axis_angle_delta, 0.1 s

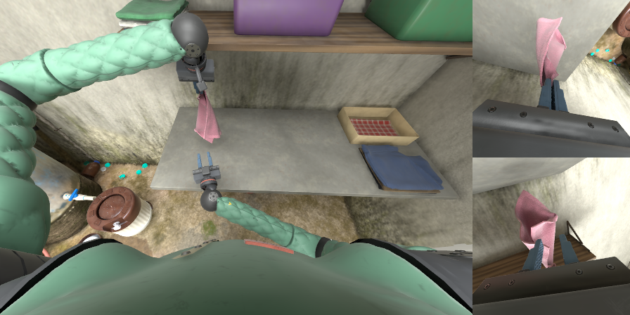R 551 151 981, 97 24 9, -24 97 0, 33. L 675 140 1233, 38 12 -92, -11 99 8, 3. Base. Head 0 55. Camera 133 3 1573, 57 0 -82, 0 -100 0

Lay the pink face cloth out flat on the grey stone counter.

right position: 0.0 0.0 0.0
left position: 0.0 0.0 0.0; rotation: -0.58 0.01 0.81 2.0; gripper: 0.2
base: 0.0 0.0 0.0
head: 0.2 0.0
